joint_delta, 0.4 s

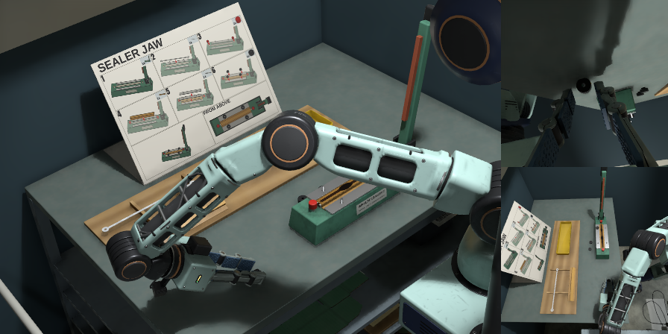R joints -35 71 30 63 -46 108 -11, 401 263 34, -12 -80 -58, 99 -15 0, 32. Torso joints 372. Base. Camera -523 875 1151, 65 -45 -61, -61 -79 -8

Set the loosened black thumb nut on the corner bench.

R501503498503497492501500 B500500500
